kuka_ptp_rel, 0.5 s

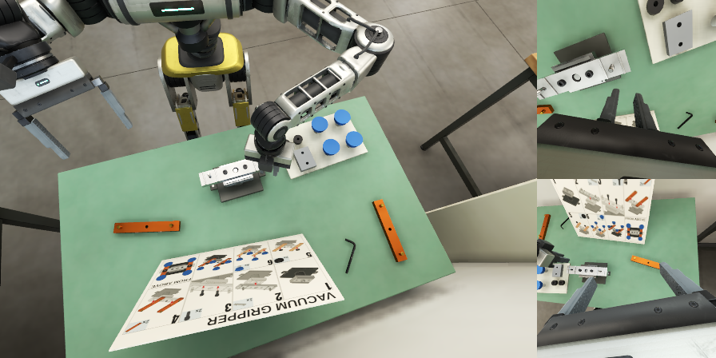R joints 87 48 -48 122 -97 101 44, 429 -155 348, 52 24 -82, 42 -91 0, 110. L joints 90 44 -90 105 -95 88 -140, 455 175 141, 9 1 -100, 36 93 5, 26. Torso joints 414. Base. Camera 690 119 762, -32 8 -94, 13 99 4

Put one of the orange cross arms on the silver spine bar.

L: PTP_REL {A1 -3.50, A2 8.85, A3 1.97, A4 -3.90, A5 -7.48, A6 -6.05, A7 32.86}
L: GRIP(30.2)
